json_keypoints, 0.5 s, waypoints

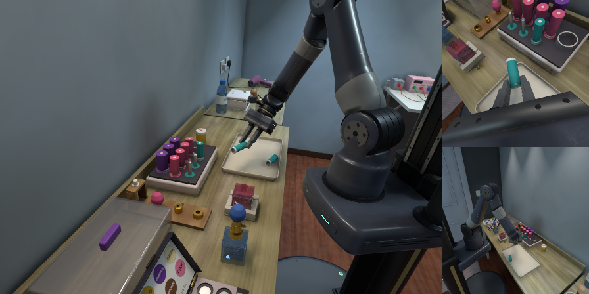R 310 -278 906, 57 31 -76, 56 -83 8, 23. Base. Camera 527 545 1344, -13 -87 -48, -99 13 4
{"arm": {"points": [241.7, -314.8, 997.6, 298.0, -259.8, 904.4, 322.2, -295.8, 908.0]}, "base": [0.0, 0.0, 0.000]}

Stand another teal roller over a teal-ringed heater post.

{"arm": {"points": [308.4, -261.9, 1082.8, 351.9, -250.9, 970.1, 376.9, -271.2, 983.2]}, "base": [-0.1, -0.1, 0.000]}
